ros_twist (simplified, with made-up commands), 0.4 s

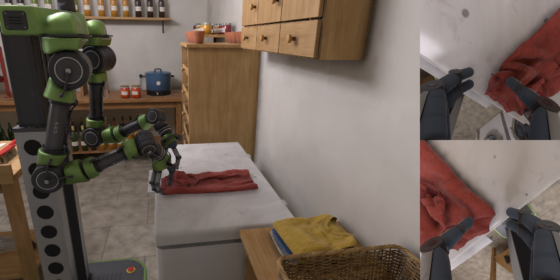R 358 -125 895, 6 6 -100, -64 -76 -9, 54, tips 0 -36 145, 12 35 146, -12 35 146. L 392 53 913, 8 -8 -99, 63 -77 11, 54, tips 0 36 145, 12 -35 147, -12 -35 147. Base. Camera 374 -1263 1484, 14 94 -32, 99 -15 1

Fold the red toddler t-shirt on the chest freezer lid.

right_twist: {linear: {x: 0.001, y: -0.001, z: -0.050}, angular: {x: 0.00, y: 0.00, z: 0.00}}
right_gripper: {position: 0.054}
right_thumb: {thumb_x: 0.000, thumb_y: 0.000, thumb_z: 0.000}
right_index: {index_x: 0.000, index_y: 0.000, index_z: 0.000}
right_middle: {middle_x: 0.000, middle_y: 0.000, middle_z: 0.000}
left_twist: {linear: {x: -0.017, y: -0.006, z: -0.044}, angular: {x: 0.00, y: 0.00, z: 0.00}}
left_gripper: {position: 0.054}
left_thumb: {thumb_x: 0.000, thumb_y: 0.000, thumb_z: 0.000}
left_index: {index_x: 0.000, index_y: 0.000, index_z: 0.000}
left_middle: {middle_x: 0.000, middle_y: 0.000, middle_z: 0.000}
cmd_vel: {linear: {x: 0.000, y: 0.000}, angular: {z: 0.000}}
